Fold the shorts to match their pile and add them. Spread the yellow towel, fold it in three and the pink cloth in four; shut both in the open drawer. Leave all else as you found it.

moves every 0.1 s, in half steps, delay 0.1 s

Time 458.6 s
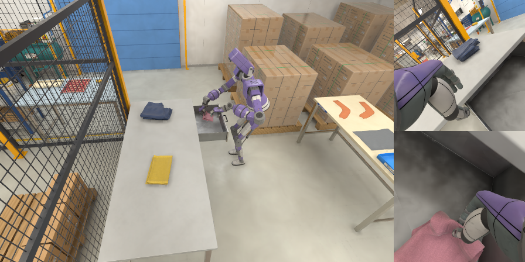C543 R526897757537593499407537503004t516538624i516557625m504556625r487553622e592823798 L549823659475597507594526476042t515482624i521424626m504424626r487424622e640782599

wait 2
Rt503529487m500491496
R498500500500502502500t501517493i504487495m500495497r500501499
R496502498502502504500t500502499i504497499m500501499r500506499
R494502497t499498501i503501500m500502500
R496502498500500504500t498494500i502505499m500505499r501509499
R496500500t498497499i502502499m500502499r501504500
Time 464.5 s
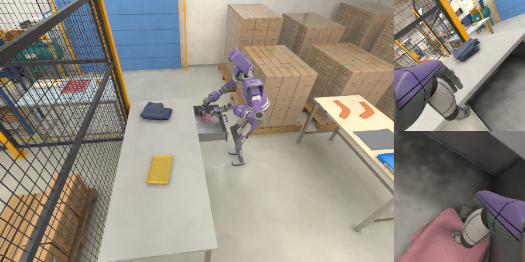C543 R525902755534594497406534508016t516534622i521564624m504566624r487566622e592825794 L549823659475597507594526476042t515482624i521424626m504424626r487424622e640782599

R504502500t500506499i500495499m500497500
R504502500t500510497i500493498m500496499r500498500
R506502501t501512497i500493498m500496499r500498500
R506502501t501512496i500493498m500496499r500497500
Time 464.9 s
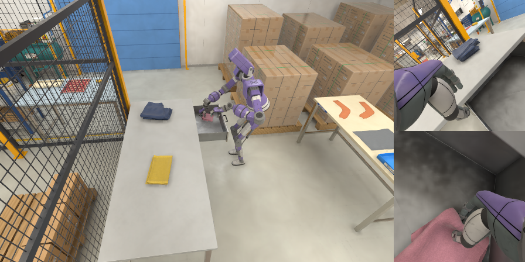C543 R526903755534594497406534508013t516535622i521562624m504564624r487563622e592825795 L549823659475597507594526476042t515482624i521424626m504424626r487424622e640782599

hold
R504502498i500492499m500496500
R506502499t500511497r500498500
Ri499492498m500496499
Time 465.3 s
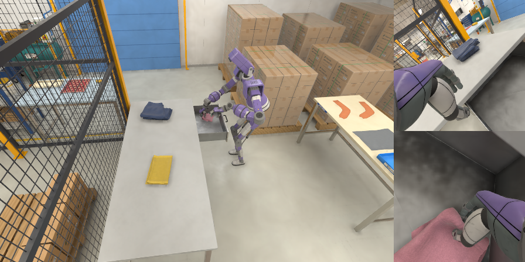C543 R527902755534594497406534508010t517537622i521561624m504562624r487561622e593826795 L549823659475597507594526476042t515482624i521424626m504424626r487424622e640782599

R506504501t500513496i499491497m500495498r500497500
R506504501
R506502499m501495499
R506502499r500498499
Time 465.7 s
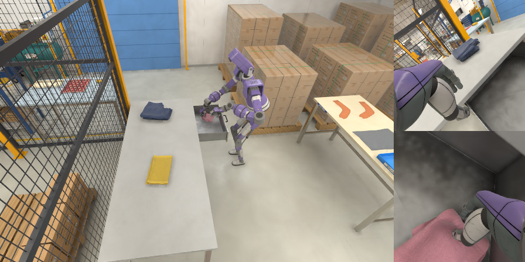C543 R528902755534594497406534508009t516537622i520561624m504561624r487558622e594826796 L549823659475597507594526476042t515482624i521424626m504424626r487424622e640782599

Rt501513496i500490497
R502504500
R502504500t501514495
Rm500495498r500498500
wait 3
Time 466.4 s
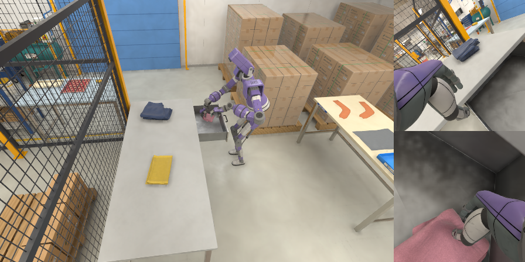C543 R528902755534594497406534508008t517537623i521561625m504559624r487556622e594826796 L549823659475597507594526476042t515482624i521424626m504424626r487424622e640782599

hold
R506494499i500489497
R512484499500500502500
R516474498501498506500t500515495
R519462496501496508500
